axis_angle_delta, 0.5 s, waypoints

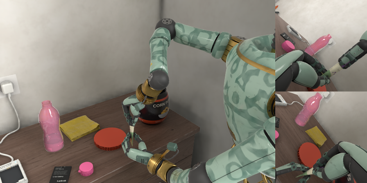R 393 -146 134, 0 1 -100, 73 -69 -1, 0, tips 13 32 104, 17 39 104, 3 46 105. L 392 -145 80, 22 -96 17, -97 -22 5, 3, tips 12 -31 105, 18 -46 105, 3 -47 105. Camera 363 538 599, 1 -89 -46, -100 -1 0

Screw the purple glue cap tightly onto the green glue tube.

right position: 0.1 -0.2 -0.1; rotation: -0.01 0.01 -1.00 42.4; thumb: 0.1 1.0 -0.3; index: 0.0 -0.5 -0.2; middle: 0.1 -0.5 -0.2
left position: -0.1 0.0 0.0; rotation: -0.07 0.03 1.00 4.8; gripper: 0.0; thumb: 0.3 -1.0 -0.3; index: -0.1 0.7 -0.2; middle: 0.0 0.3 -0.1
